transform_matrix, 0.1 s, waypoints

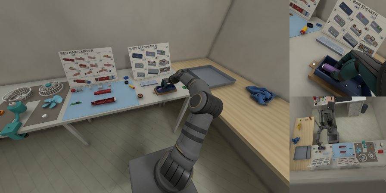R 586 -175 40, 2 30 -95, 100 -4 1, 5, tips 13 26 104, 13 49 105, 6 38 53. Base. Head -16 44. Camera 19 135 549, 69 -20 -70, -27 -96 0
matrix: 0.031 0.999 0.021 0.586 0.952 -0.036 0.303 -0.175 0.303 0.011 -0.953 0.040; gripper: 0.005; thumb: 0.013 0.026 0.104; index: 0.013 0.049 0.105; middle: 0.006 0.038 0.053
base: 0.000 0.000 0.000
head: -0.278 0.769

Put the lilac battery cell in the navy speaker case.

matrix: 0.030 0.999 0.023 0.586 0.941 -0.036 0.337 -0.174 0.337 0.011 -0.941 0.040; gripper: 0.000; thumb: 0.014 0.037 0.100; index: 0.015 0.038 0.101
head: -0.270 0.768
